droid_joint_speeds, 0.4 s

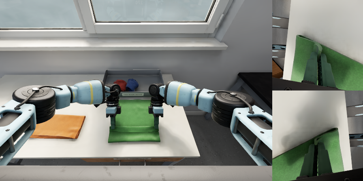R joints 88 15 -101 60 109 -94 -46, 417 -113 789, -65 0 -76, -76 -1 65, 4. L joints 92 16 -109 61 -64 90 -48, 416 129 788, -65 0 -76, 76 1 -65, 4. Torso joints 463. Base. Head 0 48. Camera 157 0 1379, 67 0 -74, 0 -100 0

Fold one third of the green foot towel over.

[0.00, -0.01, 0.00, -0.03, 0.00, -0.01, -0.02, 0.99, 0.01, -0.01, -0.01, -0.01, -0.02, -0.01, 0.02, 1.00, 0.000, 0.000, 0.000, 0.000, 0.00, 0.00]
